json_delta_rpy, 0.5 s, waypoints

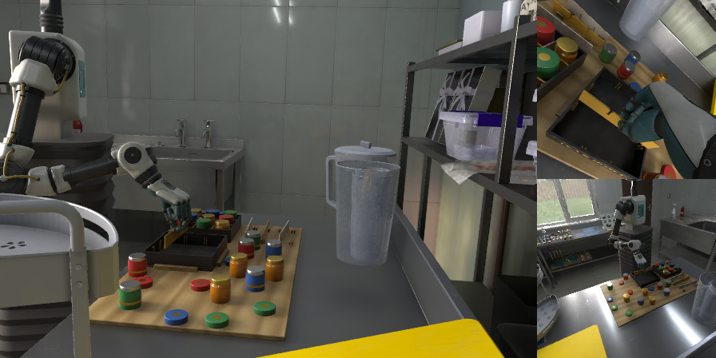R 355 -306 894, 4 2 -100, 97 -25 3, 0, tips 16 41 124, 21 54 124, 4 53 124, -10 40 66, -22 39 59. Base. Camera 355 -1533 1253, 20 96 -18, 98 -19 3

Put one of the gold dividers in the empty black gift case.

{"arm": {"position": {"x": -0.8, "y": 0.4, "z": -4.9}, "rotation": {"roll": -0.2, "pitch": -1.0, "yaw": 2.4}, "thumb": {"thumb_x": 1.7, "thumb_y": 16.1, "thumb_z": -6.6}, "index": {"index_x": -0.5, "index_y": -7.5, "index_z": -2.9}, "middle": {"middle_x": -0.1, "middle_y": -6.3, "middle_z": -3.2}, "ring": {"ring_x": -0.3, "ring_y": 0.1, "ring_z": 0.4}, "little": {"little_x": 1.0, "little_y": 0.0, "little_z": 0.0}}, "base": {"forward": 0.2, "left": 0.1, "turn_left": 0.0}}
